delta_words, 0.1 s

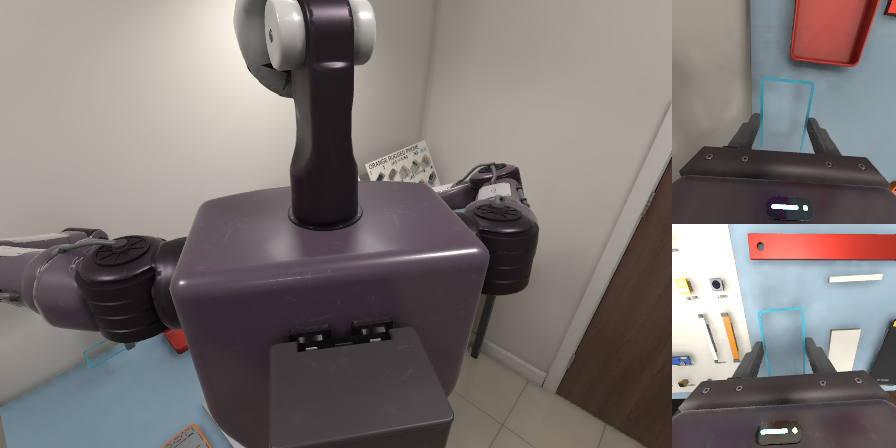R 91 712 783, 0 100 0, 68 0 74, 60. L -550 707 636, 0 100 1, 72 0 -69, 68. Base. Camera 774, -1 51 86, 100 1 0

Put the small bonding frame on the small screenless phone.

R right 17 up 22 near 7 tipaway 0 close 3 L right 23 up 20 away 3 ccw 3 close 3 B500500500
